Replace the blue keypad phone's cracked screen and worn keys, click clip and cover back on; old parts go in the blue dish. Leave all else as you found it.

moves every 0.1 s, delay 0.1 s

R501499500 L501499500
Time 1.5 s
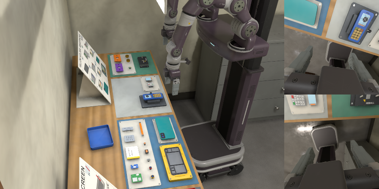C537 R536717659499600500470500595094e553592667 L537728570501600500470500595094e566608579

L498501503
L494504506500501500466
L485510512500503500500
L476516519500505501500
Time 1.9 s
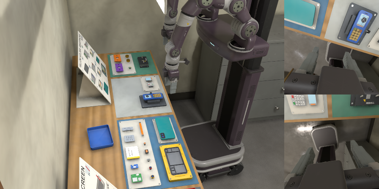C537 R537717659499600500470500595094e553592667 L535730571501600500471500596060e565609579

L468521526500506501500
L464524530500506501500
R501500501 L465527528500506501500
L471530523500505501500
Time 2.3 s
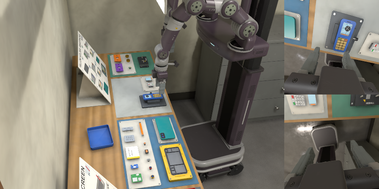C537 R536717659499600500470500595094e553592667 L521739582501600500479500598060e556619586

L481527516500503501500
L492521508500502501500
L498512502
hold
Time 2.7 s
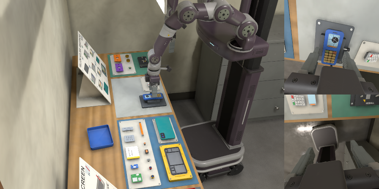C537 R536717659499600500470500595094e553592667 L514749587501600500483500599060e550631590

hold
L501499500
hold
hold
L502498500
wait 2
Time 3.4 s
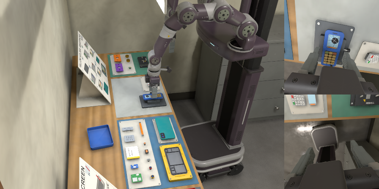C537 R536717659499600500470500595094e553592667 L514750587500600500483500599060e550632590

L501500500
L500503500
L500506500
L500507500
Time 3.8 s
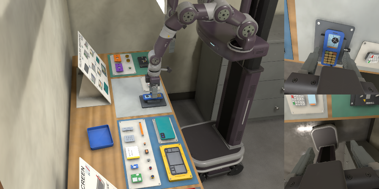C537 R537717659499600500470500595094e553592667 L514750587500600500483500599060e550633590

L501507499500500500493
L501506499
L501505500
L501503501
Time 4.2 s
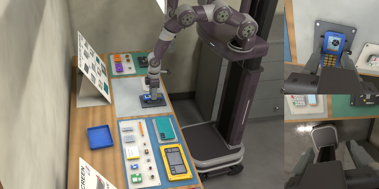C537 R536717659499600500470500595094e553592667 L514754587500600500483500599053e549636590

hold
hold
L501499500500500500460
R501499500 L501499500500500500460
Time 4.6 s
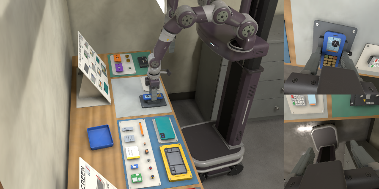C537 R537717659499600500470500595094e553592667 L514755587500600500483500599053e549637590

L500499500500500500490
L500499500500500500490
L500499500500500500490
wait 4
L500497500
L500496500
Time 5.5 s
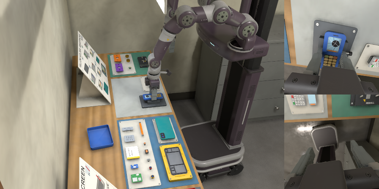C537 R537717659499600500470500595094e553592667 L514755587500600500483500599046e549637590

L500494500
L500491500
L500488500
L500485500
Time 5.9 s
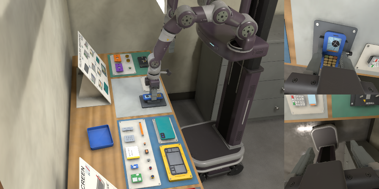C537 R536717659499600500470500595094e554592667 L514754587500600500483500599046e549636590

L504491500
L502492500
L501492500
L501492500
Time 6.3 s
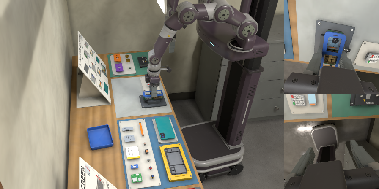C537 R536717659499600500470500595094e553592667 L514749587500600500483500599046e550632590

L501494500
hold
hold
hold
R498501494 L503499496
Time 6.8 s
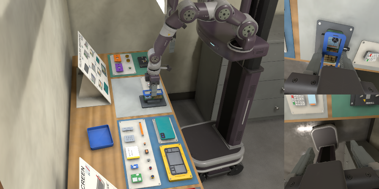C537 R537717659499600500470500595094e553592667 L514747587500600500483500599046e551631590

R495504487500501500460 L506498489
R490509474500501500460 L509496477
R485513463500502500460 L512495466
R482516455500502501479 L516494458
